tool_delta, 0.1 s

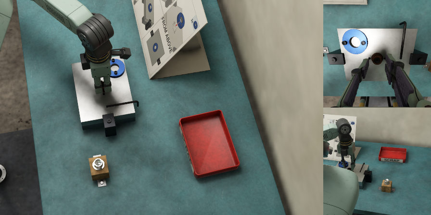R -117 1344 744, 0 100 0, 21 0 -98, 38. Base. Camera 1443, 4 90 44, 100 -4 0

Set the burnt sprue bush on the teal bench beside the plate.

R500500519499500500500
